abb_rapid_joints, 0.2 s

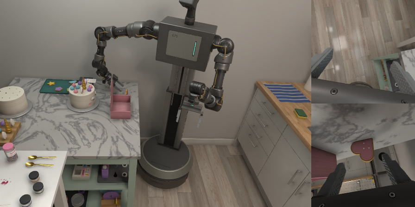R joints -18 77 -55 85 -36 40 156, 62 -465 890, -18 75 -63, -97 -23 0, 70. L joints 17 6 -22 124 -1 -107 24, 521 169 1099, 53 0 -85, 1 -100 0, 110. Torso joints 941. Base. Camera 1569 238 1953, -78 -20 -59, -32 94 10
T_ROB_R: MoveAbsJ [-17.5,77.5,-54.8,85.2,-35.9,40.4,155.8], vmax, fine, tool0;
T_ROB_R: g_MoveTo 70.2;
T_ROB_L: MoveAbsJ [16.7,6.0,-21.9,123.9,-1.2,-107.5,24.3], vmax, fine, tool0;
T_ROB_L: g_MoveTo 110.0;
Set_torso [940.5];
Set_base [0.0,0.0,0.0];

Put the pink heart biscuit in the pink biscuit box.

T_ROB_R: MoveAbsJ [-16.2,76.4,-54.8,83.0,-38.8,42.1,157.9], vmax, fine, tool0;
